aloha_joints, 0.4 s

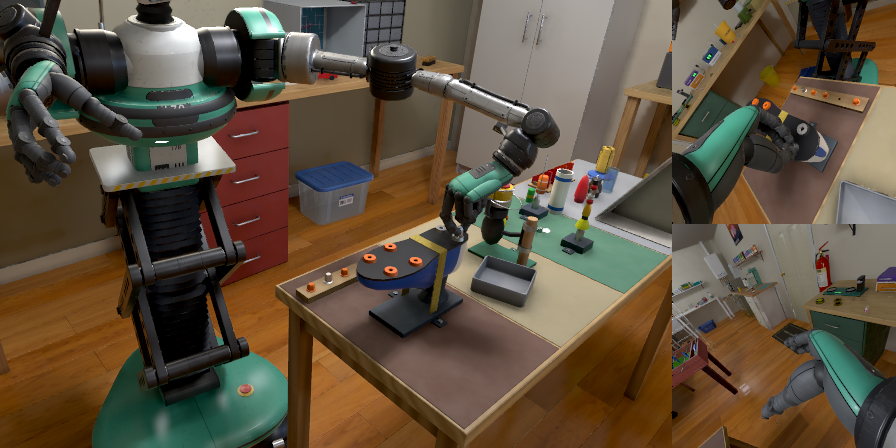R joints 62 64 -35 133 -140 78 -60, 527 -187 409, 63 56 -54, 70 -72 6, 96, tips 15 -12 123, 21 106 124, 4 106 125, -13 107 122, -28 104 102. L joints 97 46 -104 37 134 -102 -120, 528 403 169, 0 -1 -100, 36 93 -1, 3, tips 21 -37 123, 24 -56 124, 5 -55 124, -11 -43 56, -22 -42 51. Torso joints 264. Base. Camera 1135 -254 614, -75 47 -46, 51 86 5
[1.696, 0.803, -1.819, 0.641, 2.332, -1.783, -2.086, 0.04, 0.021, -0.037, 0.123, 0.024, -0.056, 0.124, 0.005, -0.055, 0.124, -0.011, -0.043, 0.056, -0.022, -0.042, 0.051, 1.084, 1.119, -0.609, 2.329, -2.451, 1.369, -1.047, 1.00, 0.015, -0.012, 0.123, 0.021, 0.106, 0.124, 0.004, 0.106, 0.125, -0.013, 0.107, 0.122, -0.028, 0.104, 0.102, 0.264, 0.000, 0.000, 0.000]

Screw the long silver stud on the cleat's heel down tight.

[1.719, 0.878, -1.825, 0.758, 2.350, -1.693, -1.948, 0.09, 0.021, -0.034, 0.123, 0.024, -0.059, 0.125, 0.005, -0.058, 0.124, -0.010, -0.043, 0.056, -0.022, -0.042, 0.051, 1.084, 1.121, -0.608, 2.330, -2.450, 1.369, -1.047, 1.00, 0.015, -0.012, 0.123, 0.021, 0.106, 0.124, 0.004, 0.106, 0.125, -0.013, 0.107, 0.122, -0.028, 0.104, 0.102, 0.264, 0.000, 0.000, 0.000]
